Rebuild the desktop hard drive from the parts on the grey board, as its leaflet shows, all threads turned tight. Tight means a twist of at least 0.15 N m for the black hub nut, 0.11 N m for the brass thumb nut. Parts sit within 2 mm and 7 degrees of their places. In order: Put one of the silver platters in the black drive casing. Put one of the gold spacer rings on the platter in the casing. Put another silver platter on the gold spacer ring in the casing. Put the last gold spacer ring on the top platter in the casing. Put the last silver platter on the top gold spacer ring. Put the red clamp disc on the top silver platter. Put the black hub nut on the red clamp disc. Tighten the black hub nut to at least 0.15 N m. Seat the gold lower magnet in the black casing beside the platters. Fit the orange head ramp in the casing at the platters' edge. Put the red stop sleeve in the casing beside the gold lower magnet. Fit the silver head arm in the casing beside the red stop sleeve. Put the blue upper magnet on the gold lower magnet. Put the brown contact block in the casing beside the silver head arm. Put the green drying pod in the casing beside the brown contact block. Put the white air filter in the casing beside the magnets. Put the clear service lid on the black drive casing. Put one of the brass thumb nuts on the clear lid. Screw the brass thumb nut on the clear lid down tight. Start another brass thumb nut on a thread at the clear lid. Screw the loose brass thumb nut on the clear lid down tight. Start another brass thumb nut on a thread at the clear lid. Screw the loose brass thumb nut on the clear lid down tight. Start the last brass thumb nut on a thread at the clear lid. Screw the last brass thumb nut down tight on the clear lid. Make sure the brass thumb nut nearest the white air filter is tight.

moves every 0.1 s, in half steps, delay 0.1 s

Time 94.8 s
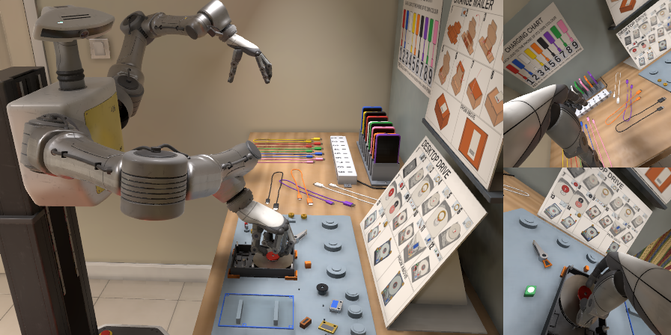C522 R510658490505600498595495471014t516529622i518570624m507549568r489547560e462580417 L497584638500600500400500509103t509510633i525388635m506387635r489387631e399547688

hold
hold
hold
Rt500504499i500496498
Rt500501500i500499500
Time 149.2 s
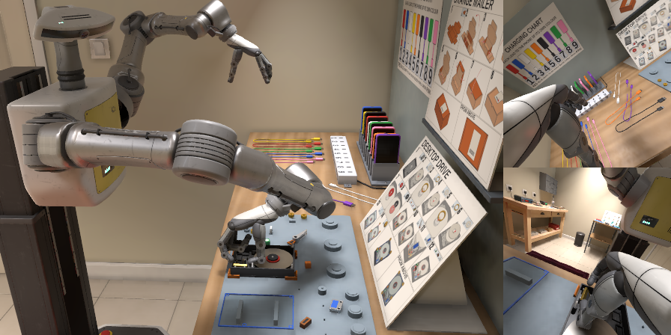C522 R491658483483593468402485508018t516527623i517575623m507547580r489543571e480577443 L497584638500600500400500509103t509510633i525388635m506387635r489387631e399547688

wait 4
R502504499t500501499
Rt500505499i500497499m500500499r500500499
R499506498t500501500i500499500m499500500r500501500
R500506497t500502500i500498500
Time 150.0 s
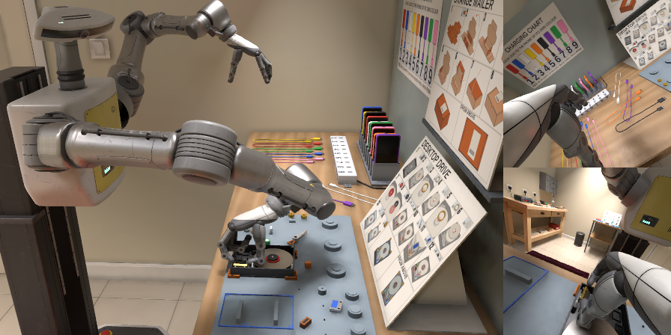C522 R491659483483593468401485508016t516528622i517575623m507547580r489543571e480578443 L497584638500600500400500509103t509510633i525388635m506387635r489387631e399547688

Rt500498500m500500501r500500501
Rt500499500i500500501
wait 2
Rt500503500i500498501
Rt501505500i500496501
hold
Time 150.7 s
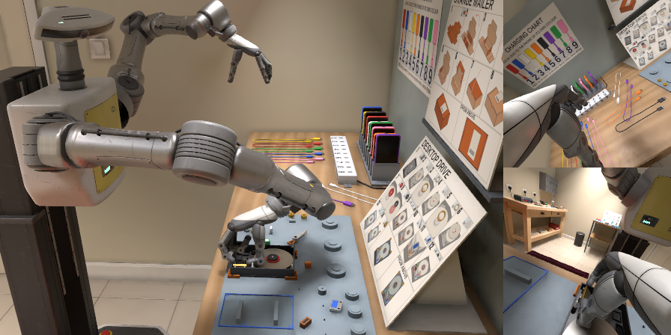C522 R491659483483593468402485508013t516530622i518571623m507547580r489543572e480578443 L497584638500600500400500509103t509510633i525388635m506387635r489387631e399547688

Rt500502499i500498499
Rt500507498i501493497m500500498r500500498
Rt501512496i502488495m500500496r500500497
R502504499t501514496i502486494r500500497
R502500499t501514496m500500497r500500497
R502494499t501514496m500500497r500500497
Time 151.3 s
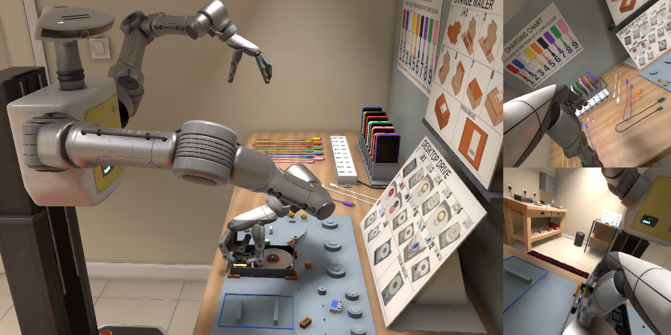C522 R491659483483593468402485508012t516530622i518571623m507547577r489543569e480578443 L497584638500600500400500509103t509510633i525388635m506387635r489387631e399547688

R502486496t501512496i502488495m500500497r500500497
R502476496t500508498i501492498m500500497r500500497
R502470499t500506498i501494498m500500497r500501497
R503470500t500505499i500496499m500500497r500501497
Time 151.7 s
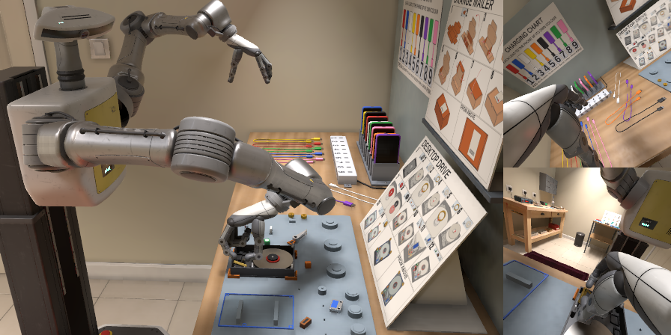C522 R491655482483593468401485508003t517536621i519565622m507547573r489544565e479576442 L497584638500600500400500509103t509510633i525388635m506387635r489387631e399547688

R502476499t500505499i501496499m500500497r500501497
R500488497t499498502i499502502m500500509r500499508
R502498496t500500502i500500503
R503502498t500501502i500499503
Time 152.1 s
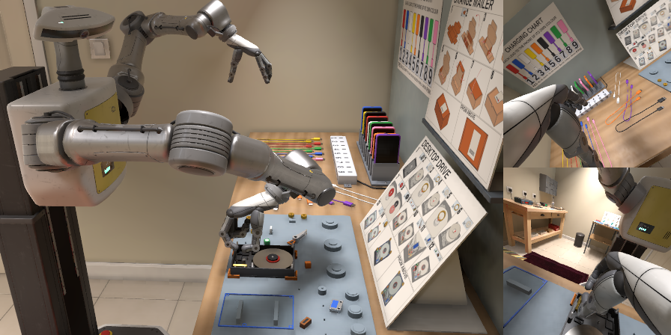C522 R491650483483593468401485508000t518539621i519562621m507547572r489544563e478572441 L497584638500600500400500509103t509510633i525388635m506387635r489387631e399547688

Rt501504501i501496501
Rt501505500i501494500
R500504497t501505500i500494499
Rt501503499i500497499
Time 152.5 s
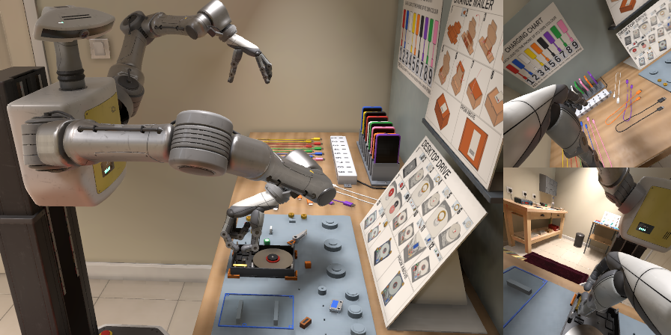C522 R491650483483593468401485508000t518542623i520560624m507547580r489543571e478572442 L497584638500600500400500509103t509510633i525388635m506387635r489387631e399547688

Rt501506498i501494497m500500499r500500499
Rt501511496i502490495m500500496r500500497
Rt501514494i502487492
Rt501508497i501493496m500500496r500500497
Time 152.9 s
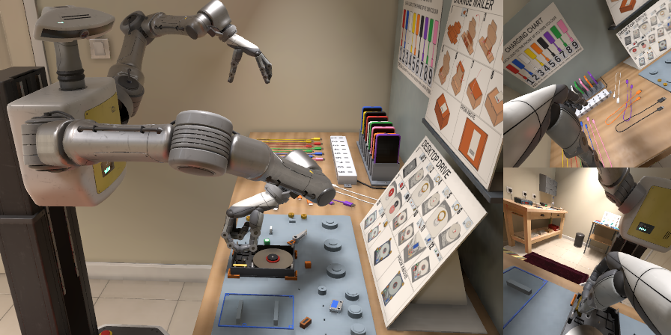C522 R491650483483593468401485508000t519545622i520557623m507547579r489543570e478572441 L497584638500600500400500509103t509510633i525388635m506387635r489387631e399547688

Rt500501499i498499499m500500497r500500497
Rm500500497r500500497
Rt500500499i499499499m500500497r500500497
R503502500r500501498
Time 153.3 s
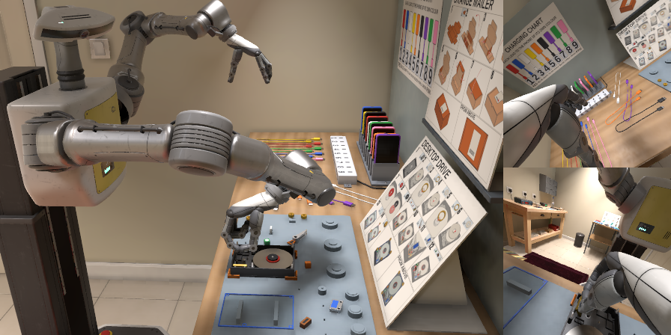C522 R491650483483593468401485508000t519545622i520557623m507547574r489543566e478572441 L497584638500600500400500509103t509510633i525388635m506387635r489387631e399547688

Rm500500499
Rt500502500r500501500
Rm500500501
Rr500500501
Ri500502501m500500502
Rt503517500i498523508m499499518r500498507
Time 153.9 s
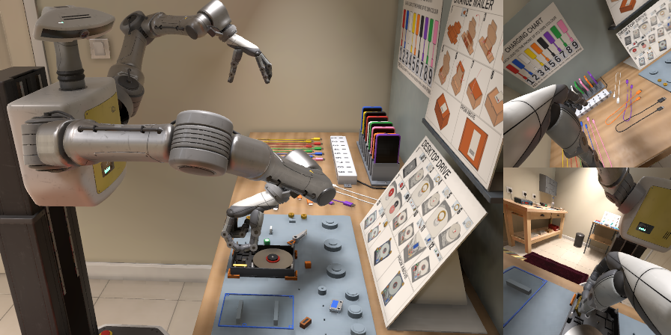C522 R491650483483593468401485508000t519544622i520558623m507547573r489544565e478572442 L497584638500600500400500509103t509510633i525388635m506387635r489387631e399547688

Rt506536495i500565504m497525554r499504537
Rt510551484i507586486m496582556r495545563
Rt509543480i510571474m498617517r489603540
Ri509536476r491607504
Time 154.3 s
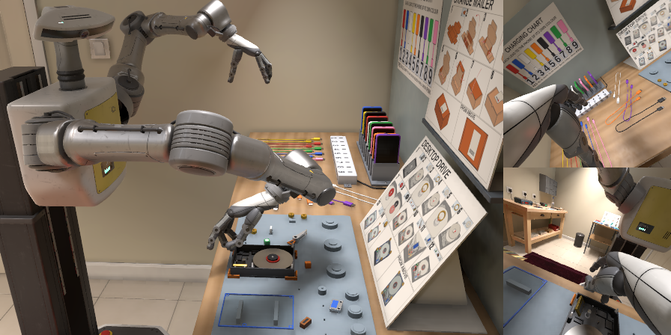C522 R491650483483593468401485508013t526585616i522634623m503595637r485562620e478572442 L497584638500600500400500509103t509510633i525388635m506387635r489387631e399547688

Rt502509493m502543476r498564482
Rt501503497i501500500m501508493
Rt499494503i493476520m500477516r502493505
Rt497479499i490440532m499425520r503453518
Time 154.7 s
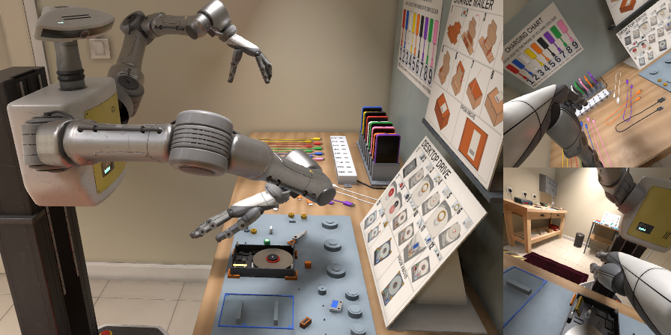C522 R491650483483593468402485508041t530602604i528654606m505663613r481650612e478572442 L497584638500600500400500509103t509510633i525388635m506387635r489387631e399547688

Rt494459490i491412525m501393485r506407498
Rt494455483i497424509m503413454r507406459
Rt496468485i500457499m503459452r506443447
Rt499486489
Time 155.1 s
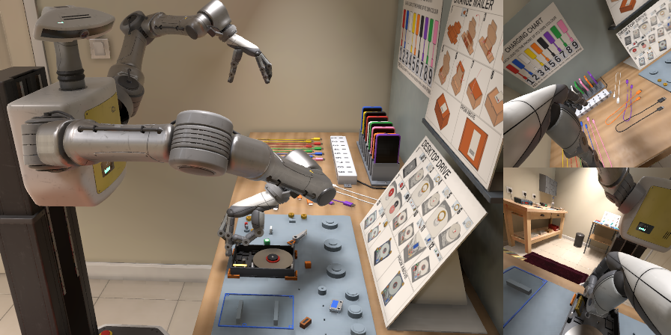C522 R491650483483593468401485508000t524564599i517575639m505556608r487559612e478572442 L497584638500600500400500509103t509510633i525388635m506387635r489387631e399547688

Rt500496497i500497499m500498492r501498489
Rt500498499i500497499m500500495r500500493
R502504496506500498500t500498499i500496499m500500496
R500504497512502493500t500498499i500497499
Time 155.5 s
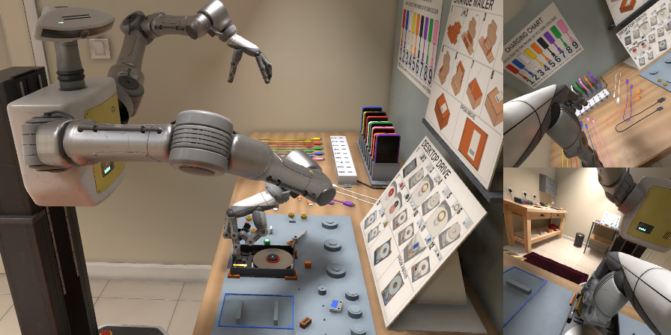C522 R491650483483593468401485508000t523550589i518556636m507547582r489543575e478572442 L497584638500600500400500509103t509510633i525388635m506387635r489387631e399547688

R500506497525502486500t500498499i500498499
R499506498537504480500t500499499 L502500496
R498506497539506478500
R498506497534504482500
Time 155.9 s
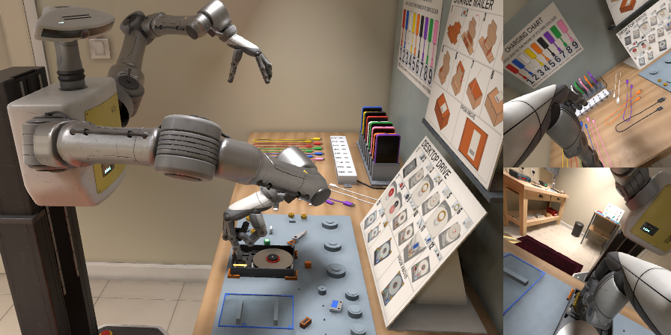C522 R491651484493599487401494508000t522548587i519552634m507547580r489543572e474572433 L497584638500600500400500509103t509510633i525388635m506387635r489387631e399547688

R500506497522502489500
hold
hold
hold
